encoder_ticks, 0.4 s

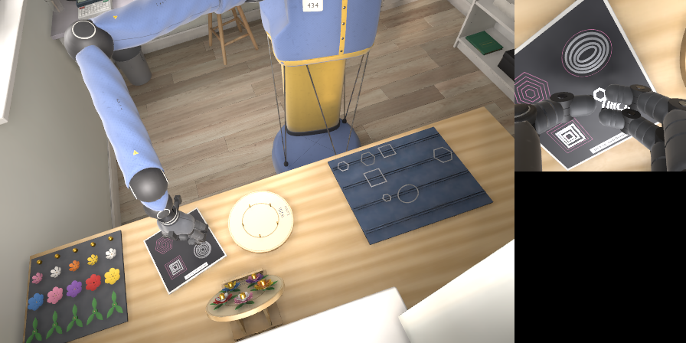R joints 106 57 -126 88 -68 11 38, 777 -557 828, -1 3 -100, 13 99 2, 6, tips 0 -16 159, 15 14 161, -15 9 160. Torso joints 661. Base. Camera 1193 -225 1848, -53 -7 -84, 7 99 -13
3260,2698,615,3052,1276,2169,2479,6,0,-16,159,15,14,161,-15,9,160,661,0,0,2048

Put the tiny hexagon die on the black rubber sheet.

3244,2722,610,2959,1275,2188,2380,2,0,-15,158,15,12,160,-15,9,160,661,0,0,2048
